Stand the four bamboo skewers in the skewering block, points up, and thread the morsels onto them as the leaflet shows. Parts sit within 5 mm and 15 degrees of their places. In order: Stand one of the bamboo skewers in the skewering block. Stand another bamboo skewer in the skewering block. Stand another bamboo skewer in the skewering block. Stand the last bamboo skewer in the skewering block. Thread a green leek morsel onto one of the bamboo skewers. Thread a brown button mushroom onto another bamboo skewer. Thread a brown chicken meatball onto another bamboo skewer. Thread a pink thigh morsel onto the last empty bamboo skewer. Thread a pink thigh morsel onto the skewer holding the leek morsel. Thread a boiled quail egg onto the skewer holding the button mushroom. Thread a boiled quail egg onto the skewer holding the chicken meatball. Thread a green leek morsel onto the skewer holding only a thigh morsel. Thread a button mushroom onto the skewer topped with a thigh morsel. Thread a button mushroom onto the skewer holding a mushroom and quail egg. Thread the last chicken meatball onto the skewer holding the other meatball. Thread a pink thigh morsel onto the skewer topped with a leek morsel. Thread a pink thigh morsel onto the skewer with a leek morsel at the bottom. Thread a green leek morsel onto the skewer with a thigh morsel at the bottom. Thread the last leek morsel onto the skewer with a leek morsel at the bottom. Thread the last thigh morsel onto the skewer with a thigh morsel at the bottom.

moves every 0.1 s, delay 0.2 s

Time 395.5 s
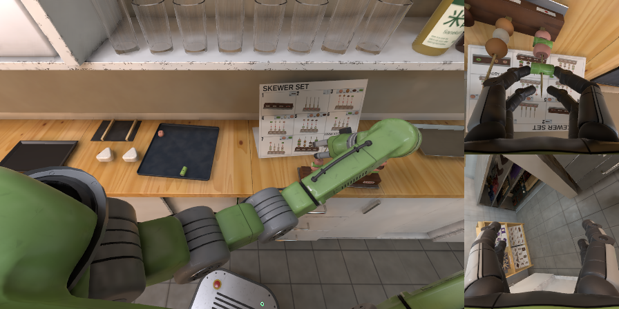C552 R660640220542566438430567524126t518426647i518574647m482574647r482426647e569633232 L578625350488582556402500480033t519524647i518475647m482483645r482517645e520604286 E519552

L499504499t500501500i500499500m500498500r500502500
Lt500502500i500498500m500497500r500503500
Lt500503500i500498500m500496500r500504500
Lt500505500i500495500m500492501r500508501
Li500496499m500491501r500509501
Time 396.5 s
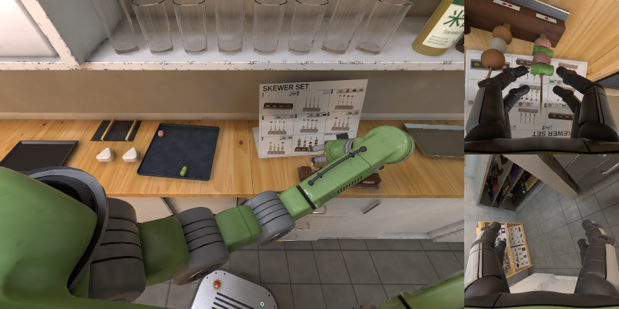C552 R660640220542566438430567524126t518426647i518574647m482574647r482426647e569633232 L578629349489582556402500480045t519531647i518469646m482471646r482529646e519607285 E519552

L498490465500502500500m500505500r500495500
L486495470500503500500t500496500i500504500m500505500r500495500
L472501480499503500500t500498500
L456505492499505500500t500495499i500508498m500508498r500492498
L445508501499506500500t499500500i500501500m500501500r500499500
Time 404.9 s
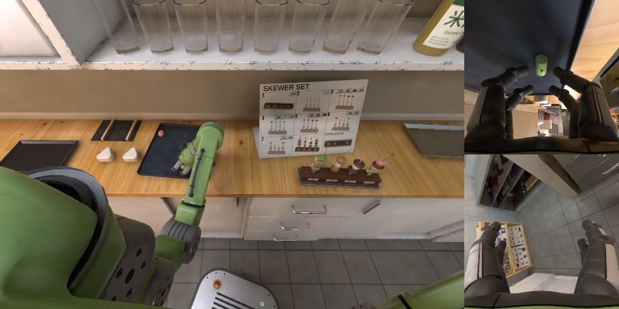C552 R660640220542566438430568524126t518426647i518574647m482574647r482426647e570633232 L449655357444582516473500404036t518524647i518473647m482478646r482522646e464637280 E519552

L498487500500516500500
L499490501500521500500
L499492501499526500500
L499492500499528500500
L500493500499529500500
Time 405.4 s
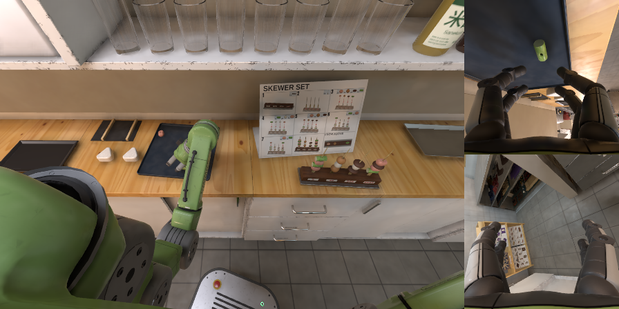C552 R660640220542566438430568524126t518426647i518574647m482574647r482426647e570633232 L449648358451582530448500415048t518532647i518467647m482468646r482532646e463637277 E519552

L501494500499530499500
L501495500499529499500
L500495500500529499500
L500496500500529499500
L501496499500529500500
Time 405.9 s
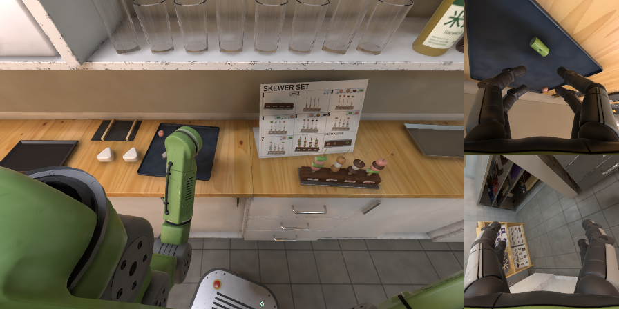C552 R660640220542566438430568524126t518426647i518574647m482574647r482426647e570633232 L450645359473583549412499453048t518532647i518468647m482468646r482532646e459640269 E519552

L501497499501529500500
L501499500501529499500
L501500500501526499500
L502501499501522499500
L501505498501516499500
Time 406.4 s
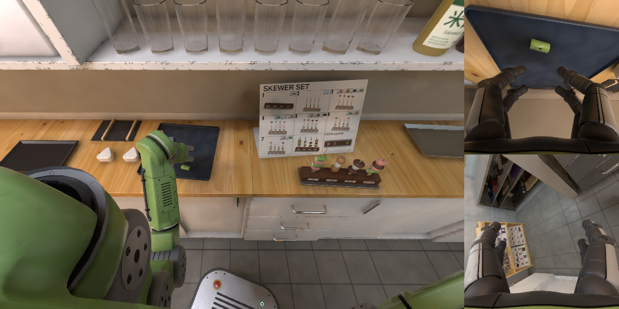C552 R660640220542566438430568524126t518426647i518574647m482574647r482426647e570633232 L452644360502583556400500504048t518532647i518468647m482468646r482532646e457640265 E519552

L500508499501511499500
L499508499501506500500
L499507499
hold
hold
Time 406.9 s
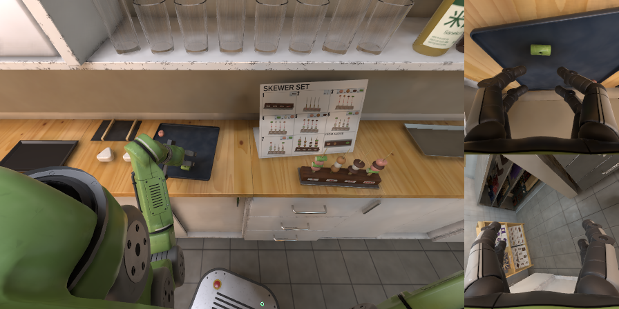C552 R660640220542566438430568524126t518426647i518574647m482574647r482426647e570633232 L453647360515582556404500526048t518532647i518468647m482468646r482532646e456641264 E519552

hold
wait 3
L501509500
L502518501
L502521501500499500500
L501519500t500497500i500503500m500502500r500498500
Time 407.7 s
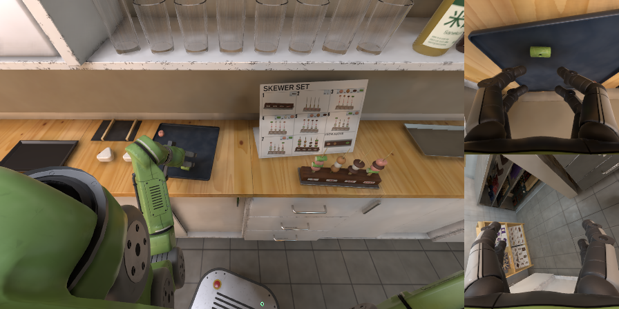C552 R660640220542566438430568524126t518426647i518574647m482574647r482426647e570633232 L453649360515582556403500526048t518532647i518468647m482468646r482532646e456641263 E519552

L500514499t500492500i500509500m500508500r500492500
L499509499500500500500t500488500i500512500m500512500r500489500
Lt500488500i500513500m500511500r500489500
Lt500498500i500502500m500510500r500490500
Lt500498498i500506498m500501499r500498499
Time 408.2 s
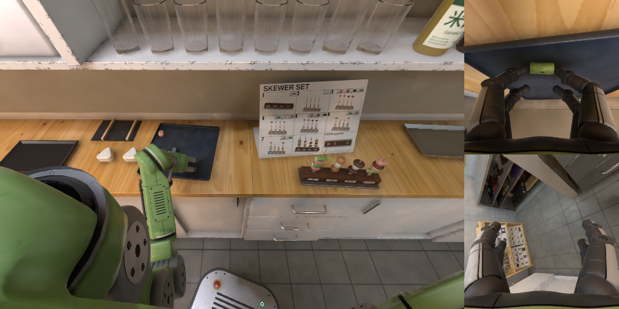C552 R660640220542566438430568524126t518426647i518574647m482574647r482426647e570633232 L454657360515582556403500525035t518525647i518474647m482474646r482526646e457643259 E519552

Lt500494497i500511496m500504498r500496498
Lt500490497i500515495m500507497r500494497
Lt500491497m500507497
Lt500489497i500516496m500506498r500494498
hold
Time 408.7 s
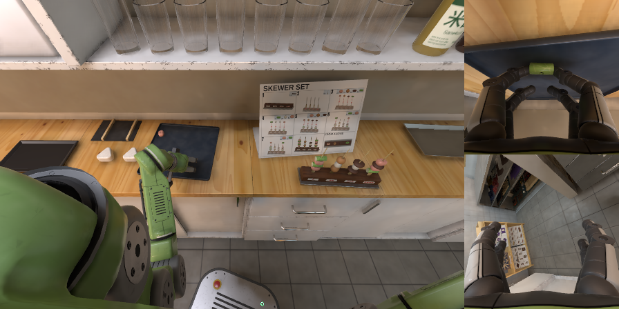C552 R660640220542566438430568524126t518426647i518574647m482574647r482426647e570633232 L454658360515582555403500525031t518523646i518475646m482483645r482517645e457643259 E519552

L499500499
L498491499
L499480499
L506470499500499500500t500493498i500512497m500496501r500504501
L516466497500498500500t500495499i500508498m500493502r500507502
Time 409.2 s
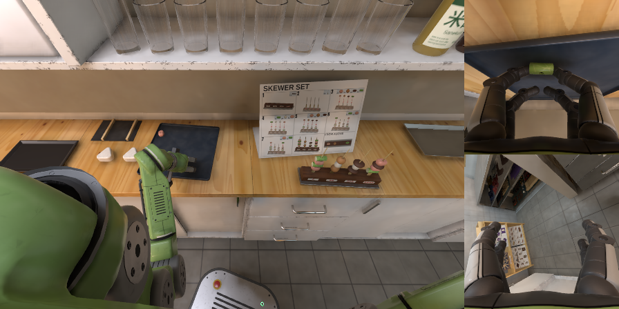C552 R660640220542566438430568524126t518426647i518574647m482574647r482426647e570633232 L453656360515582555403500525031t518522646i518476647m482489643r482511643e457643259 E519552

L529467495500497500500i500509498m500494502r500506502
L540470493500495500500i500508498m500496502r500504502
L546472492500494500500
L547474492500494499500t500493498i500509498m500501500r500499500
L544477492500495499500t500492498i500511497m500503499r500497499
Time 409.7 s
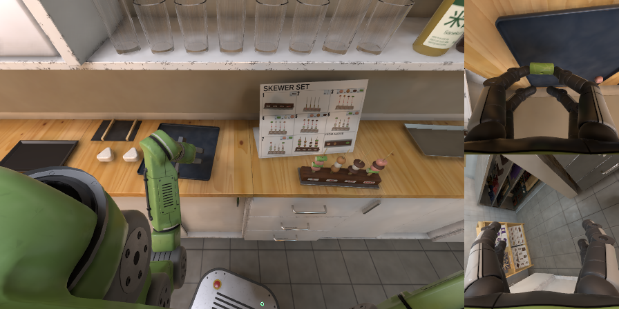C552 R660640220542566438430568524126t518426647i518574647m482574647r482426647e570633232 L465641358511582556402500520032t518523647i518476647m482483645r482517645e457640265 E519552

L540479493500495499500t500491497i500512496m500504498r500496498
L533483494500496499500t500492497i500511497m500501499r500498499
L524487495500497500500t500495498i500508498m500497501r500503501
L514492496
L508495497
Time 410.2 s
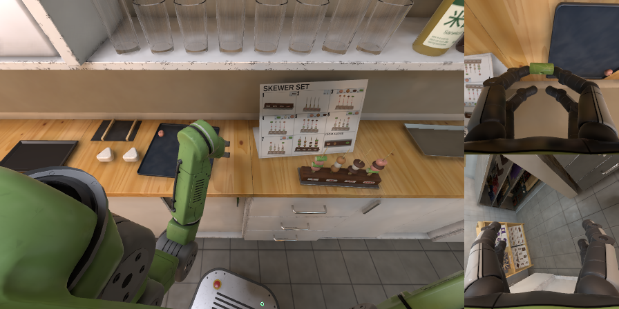C552 R660640220542566438430568524126t518426647i518574647m482574647r482426647e570633232 L487629355506582557401500510031t518523647i518476647m482486644r482515644e463635271 E519552

L503498499500500499500r500501500
hold
hold
hold
B500500499
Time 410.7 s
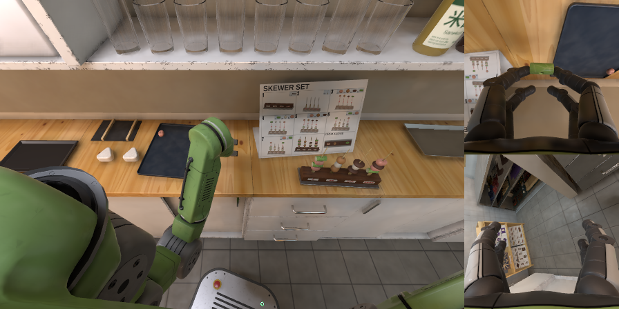C552 R660640220542566438430568524126t518426647i518574647m482574647r482426647e570633232 L491627354505582557400500508032t518523647i518476647m482482645r482518645e465633273 E519552

B502497490
B504492474
B507486457
B509482443
B511480436
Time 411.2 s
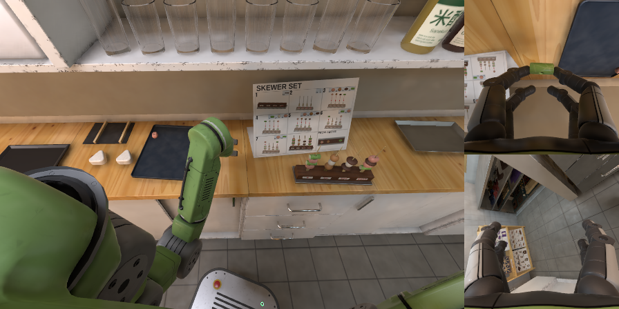C552 R661639220543566438431568524126t518426647i518574647m482574647r482426647e571633233 L492627354506582557400501509032t518523647i518476647m482482645r482518645e465634272 E520552

B510480435
L499499498 B509482441
B507485452
B505490469
B502496487
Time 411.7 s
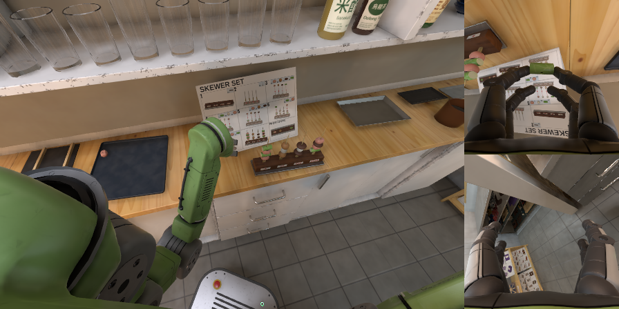C552 R660640220542566438430567524126t518426647i518574647m482574647r482426647e568633233 L491627354505582557400500509032t518523647i518476647m482482645r482518645e462633272 E519552

hold
hold
hold
hold
hold
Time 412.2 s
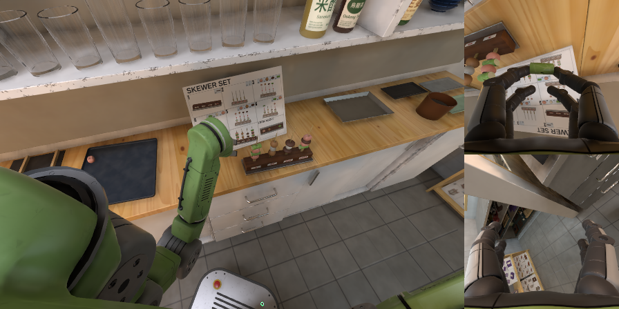C552 R660639220543566438430568524126t518426647i518574647m482574647r482426647e570633232 L491627354505582557400500509032t518523647i518476647m482482645r482518645e466634273 E519552

hold
hold
hold
L505490503500499500500
L513479507500498500500
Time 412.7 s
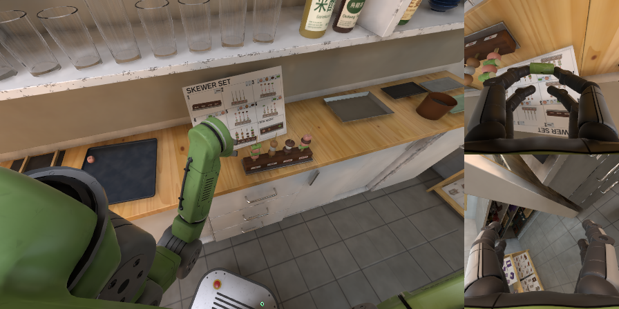C552 R660640220542566438430567524126t518426647i518574647m482574647r482426647e570633232 L491627354505582557400500509032t518523647i518476647m482482645r482518645e465633273 E519552

L523468511501497499500
L531461515501496499500
L541461517501495500500
L551466517500494500500t500494499m500501500r500499500
L559478517500493499500t500493498i500510497m500502499r500498499
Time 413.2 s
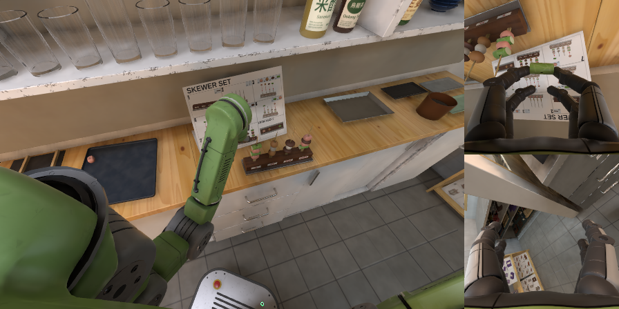C552 R660640220542566438430568524126t518426647i518574647m482574647r482426647e570633232 L502613360502582558400500503032t518523647i518476647m482482645r482518645e473624282 E519552

L564488517501493499500t500491498i500511497m500504499r500497499
L566496516501494500500i500513497m500504499r500496499
L567499514500494500500t500490497i500514496m500505498r500495499
L567501513500493499500t500489496i500516495m500505498r500495498
L565502513501493499500m500503499r500497499
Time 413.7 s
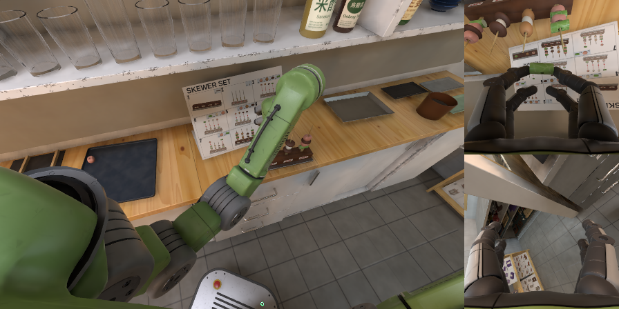C552 R660640220542566438430568524126t518426647i518574647m482574647r482426647e570633232 L534605369494582557400499491031t518523647i518476647m482486644r482515644e496609294 E519552

L560502511501494498500
L552502509501496498500
L539501507502497498500
L527501504502498498500
L517501502501499498500
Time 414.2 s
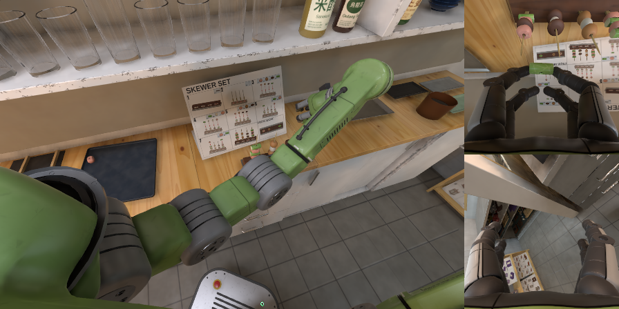C552 R660640220542566438430567524126t518426647i518574647m482574647r482426647e569633232 L565606375486582555402498478031t518522646i518476647m482489643r482511643e517593300 E519552

L509501501
L503501501
Lt500493498i500511497m500496501r500504501e498489499
Lt500495499i500508498m500493502r500507502
hold
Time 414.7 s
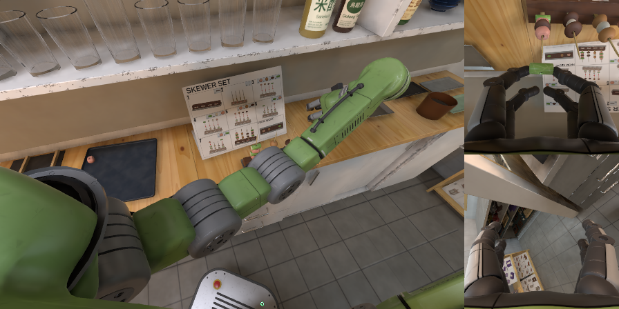C552 R660640220542566438430568524126t518426647i518574647m482574647r482426647e569633232 L573607376486582556403500477031t518522646i518476647m482489643r482511643e522586301 E519552

Le498489499
Le498488499
Le498488499
L497499499
Le497488499
Le498488499
Le498487499
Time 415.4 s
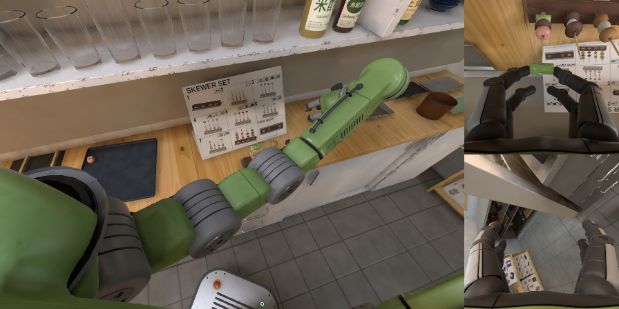C552 R660640220542566438430567524126t518426647i518574647m482574647r482426647e569633232 L573607376487582556403500477032t518523647i518476647m482483645r482518645e522587301 E519552

Le498487499
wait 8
L498502501
L498506503
L498508503
L498508502
L498507500
L498506499
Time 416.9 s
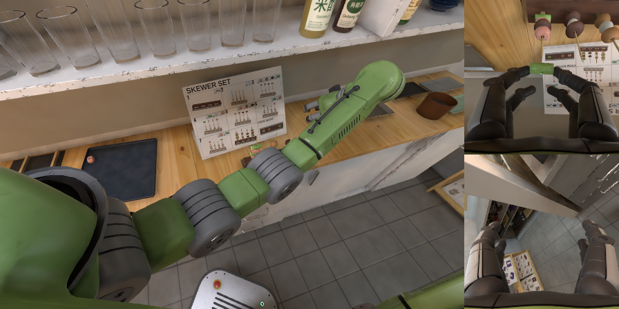C552 R660640220542566438430567524126t518426647i518574647m482574647r482426647e569633232 L572609377487582556403500477032t518523647i518476647m482483645r482518645e522588302 E519552

L499504499
L499504499
hold
hold
L498499499
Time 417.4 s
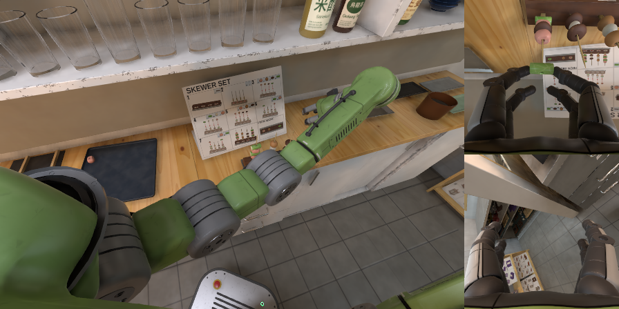C552 R660640220542566438430567524126t518426647i518574647m482574647r482426647e569633232 L572612378487582556403500477032t518523647i518476647m482483645r482518645e521590301 E519552

hold
L498500499
L499506498
L499515497
L499523497
L499526497t500495499i500506499
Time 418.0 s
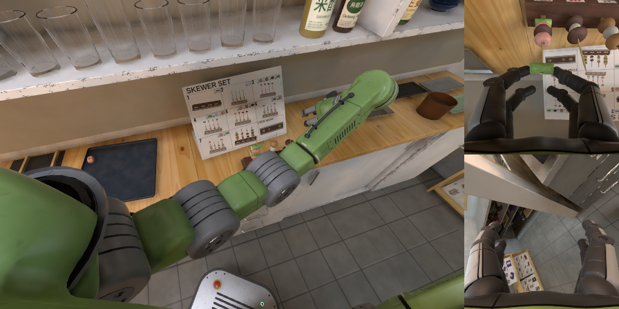C552 R660640220542566438430567524126t518426647i518574647m482574647r482426647e569633232 L572615377487582556403500477032t518523647i518476647m482483645r482518645e521591301 E519552

L499521497t500498500i500502500
L499512498t500501500i500499500
L499505499t500502500i500499500m500498500r500502500
Li500498499m500497500r500503500
Lt500502500i500498500m500496500r500504500
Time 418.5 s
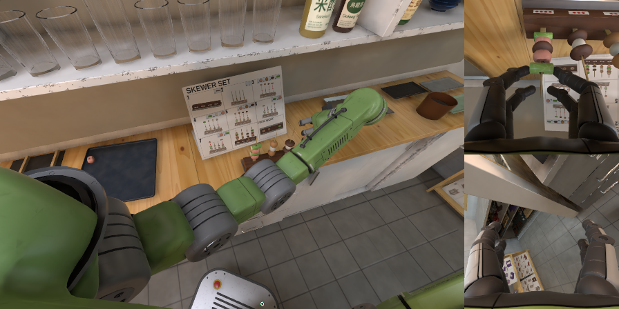C552 R660640220542566438430567524126t518426647i518574647m482574647r482426647e569633232 L573625376487582556403500477034t518524647i518474647m482483645r482518645e520596300 E519552

Lt500505500i500495500m500492501r500507501
Li500496500m500491501r500508501
Lt500504499m500492501r500508501
Lm500495501r500505501
L499499497r500503501
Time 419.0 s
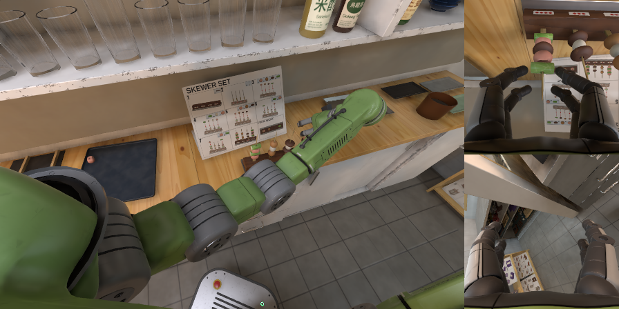C552 R660640220542566438430567524126t518426647i518574647m482574647r482426647e569633232 L573625376487582556403500477044t518530647i518470647m482474646r482526646e520597300 E519552

L501496488
L503492478i500502500m500501500r500499500
L503486468502499500500t500499500i500501500m500499500r500501500
L499483463504498499500r500501500
L484480467507496497500m500499500r500501500
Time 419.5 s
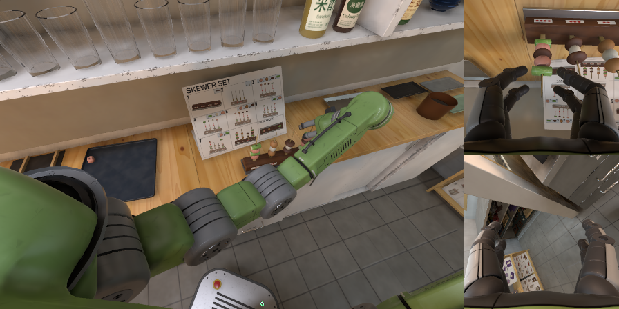C552 R660640220542566438430567524126t518426647i518574647m482574647r482426647e569633231 L574623370487582556403501477045t518531646i518470647m482471646r482529646e520598297 E519552

L468479475509493496500
L451480485509491495500
L440482493509489495500
L435486499508487496500
L434490503506486497500
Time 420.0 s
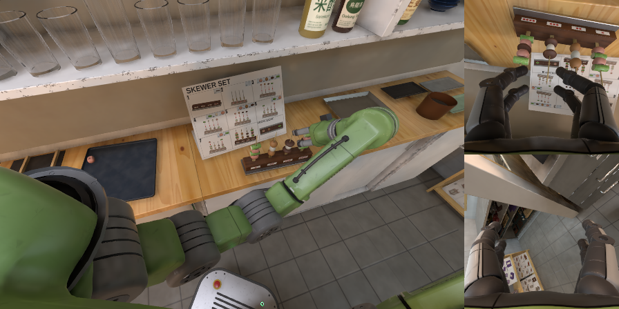C552 R660640220542566438430567524126t518426647i518574647m482574647r482426647e569633232 L560613358487574566406512469044t518530646i518470647m482470646r482530646e514610287 E519552

L433493506504486499500
L433496507503485499500
L433500507502484500500
L433503508501484500500
L433506508501484500500
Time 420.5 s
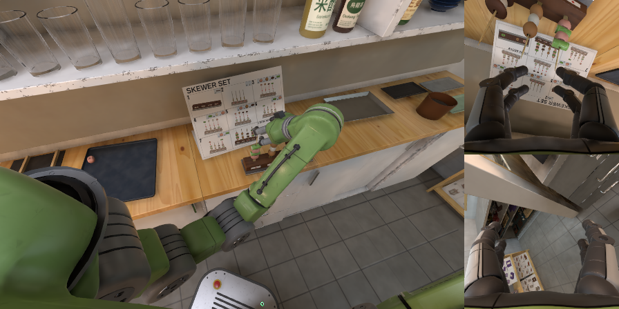C552 R660640220542566438430567524126t518426647i518574647m482574647r482426647e570633232 L526609360476569568416521449044t518530646i518470647m482470646r482530646e498620285 E519552

L434508508500484501500
L434511508499484501500
L434512507498484501500
L434513506497484501500
L434514506497483501500
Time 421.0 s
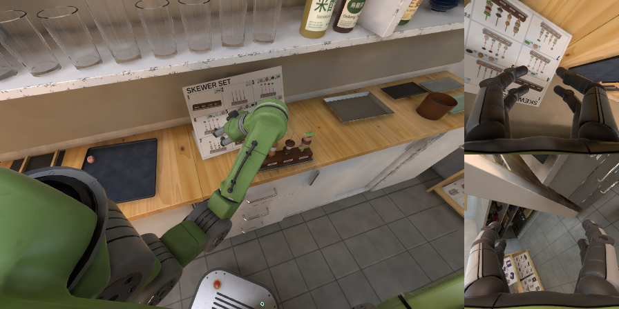C552 R660640220542566438430567524126t518426647i518574647m482574647r482426647e570633232 L492613364458569559433521429044t518530646i518470647m482470646r482530646e484625286 E519552

L434514506497483501500
L435514505496483501500
Re500501500 L435514504495484500500e478498506
L434514503495484500500e478497508
L434513503495483499500e479498512
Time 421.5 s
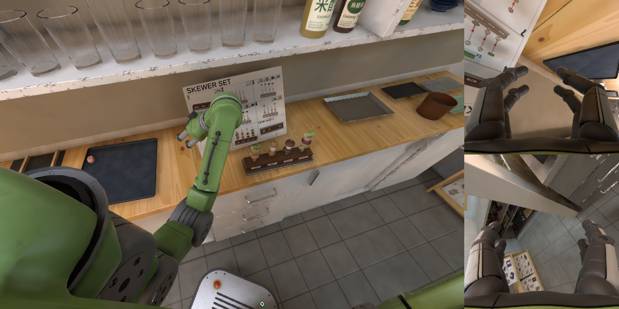C552 R660640220542566438430567524126t518426647i518574647m482574647r482426647e570633232 L458621367443572540457515411044t518530646i518470647m482470646r482530646e472628289 E519552

L434512503495483499500e479498517
L433511503495484499500e478496518
L433511502496484498500
L433511502496484498500
L434511501496484498500
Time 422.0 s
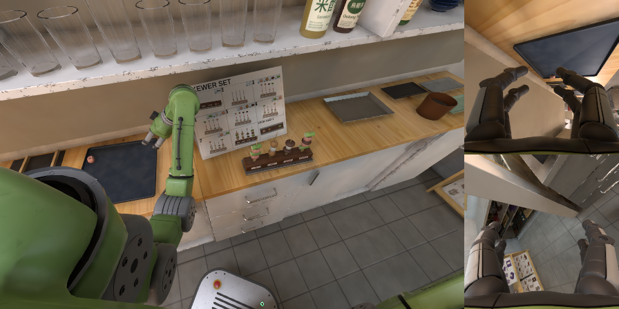C552 R660640220542566438430567524126t518426647i518574647m482574647r482426647e570633232 L424628368437576515484507401044t518530646i518470647m482470646r482530646e461626295 E519552

L434511500497485498500
L434512500498486498500
L433512500498486498500
L433512501498486498500
L434512501499486498500
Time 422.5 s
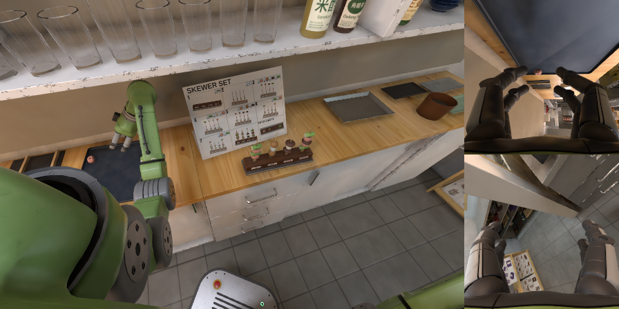C552 R660640220542566438430568524126t518426647i518574647m482574647r482426647e570633232 L390635368439579492513500401044t518530646i518470647m482470646r482530646e446622306 E519552

L435512500500487499500
L440512499502489499500
L448512497503490500500
L460512496503492500500
L472511496503495500500
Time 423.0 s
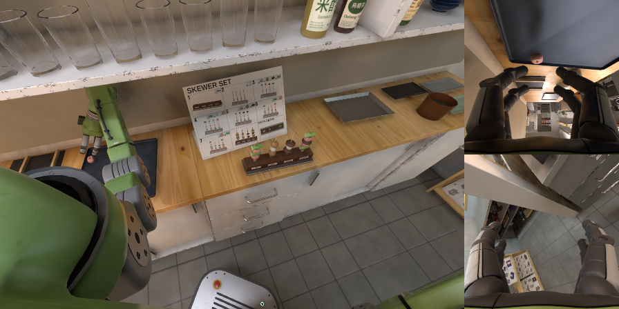C552 R660639220542566438430568524126t518426647i518574647m482574647r482426647e571633231 L358642368446581477536497407044t518530646i518470647m482470646r482530646e428612316 E519552

L484510498503498500500
L494509499502499500500
L499505499
hold
hold
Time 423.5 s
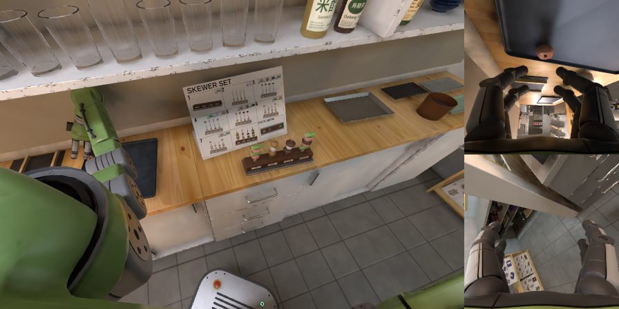C552 R660639220542566438430568524126t518426647i518574647m482574647r482426647e571633232 L348648367448582475543499410044t518530646i518470647m482470646r482530646e420606318 E519552

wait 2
L501499499
L502499499
hold
L502498498
hold
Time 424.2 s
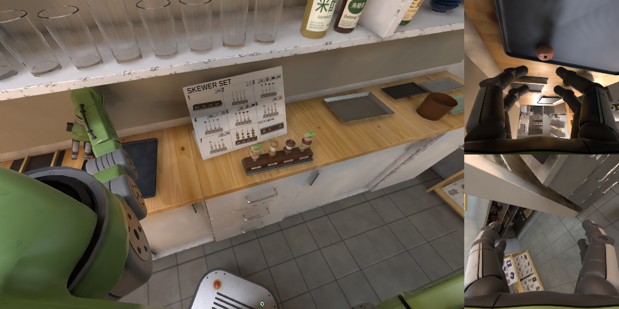C552 R660639220542566438430568524126t518426647i518574647m482574647r482426647e571633232 L348648367448582475543500410044t518530646i518470647m482470646r482530646e420607317 E519552

hold
L500499499
hold
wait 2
L500508497500498500500
L499517496500496500500
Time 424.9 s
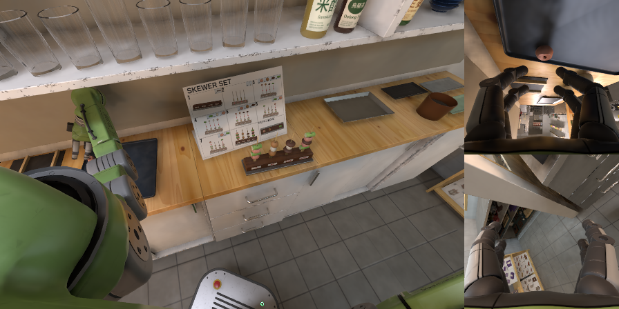C552 R660639220542566438430568524126t518426647i518574647m482574647r482426647e571633232 L348648367448582475543500410044t518530646i518470647m482470646r482530646e421607317 E519552

L499521496500496500500
L500518497t500498500i500503500m500503500r500497500
L500513498t500492500i500509500m500508500r500492500
L500508498t500488500i500512500m500512500r500488500
Lt500488500i500513500m500512500r500488500
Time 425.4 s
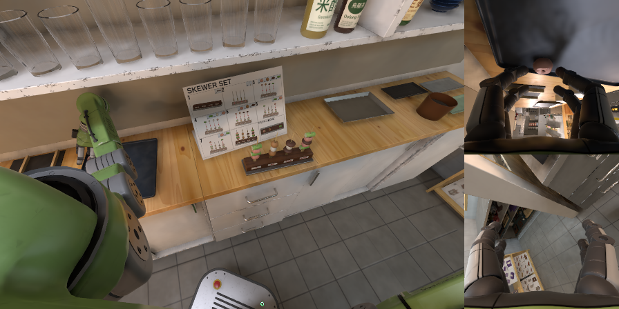C552 R660639220542566438430568524126t518426647i518574647m482574647r482426647e571633232 L348656366450582473547499412042t518529646i518471647m482471646r482529646e420607317 E519552

L501501498t500499500i500504499m500503500r500497500
Lt500497498i500508497m500504498r500496498
Lt500494496i500514494m500507496r500493496
Lt500491497m500509496r500491496
Lt500490497i500514496m500508497r500492497
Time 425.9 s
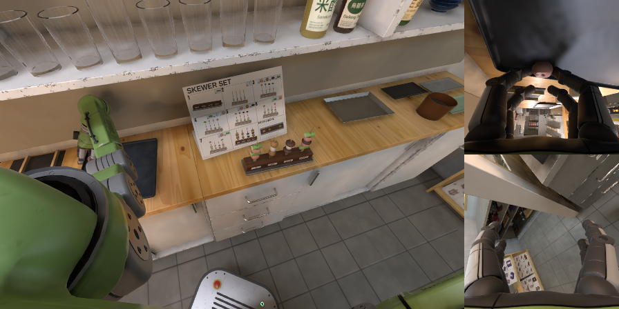C552 R660640220542566438430568524126t518426647i518574647m482574647r482426647e570633232 L348658366449582473547500412027t518522646i518479647m482482646r482518646e420607317 E519552

Li500513496r500495499
Lm500502500
L501498499r500499500
L501488499
L503477501500502500500t500492498i500511497m500498501r500502501
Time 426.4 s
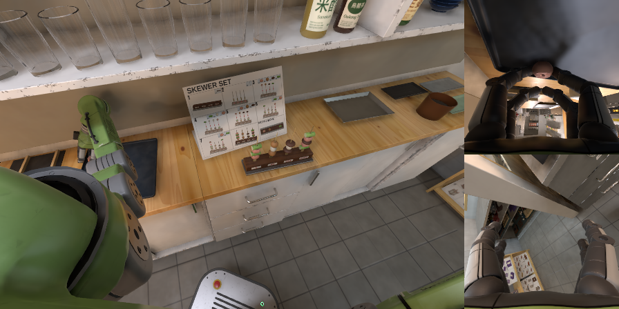C552 R660640220542566438430568524126t518426647i518574647m482574647r482426647e570633232 L348658366449582473547500412025t518521646i518480646m482491642r482508642e420607317 E519552

L515475504500507500500t500495498i500507498m500494502r500506502
L530482507500511500500t501495499i500506499r500507502
L545490509500516501500t501494498i500508498m500497501r500504501
L556493509500521501500t500493498i500510497m500501500r500499500
L564494507499524500500t500492497i500512496m500503499r500497499
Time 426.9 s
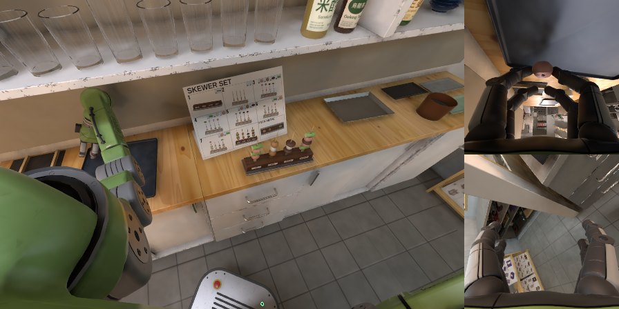C552 R660639220542566438430568524126t518426647i518574647m482574647r482426647e571633232 L356649369447582480536500407026t518521646i518479647m482486644r482514644e424611315 E519552

L567493507499524500500t500491498i500513496m500504499r500496499
L567492506500524500500t500490497i500514495m500504498r500496498
L567491504500523500500r500497499
L567489503500523500500
L567488502500523500500m500501500
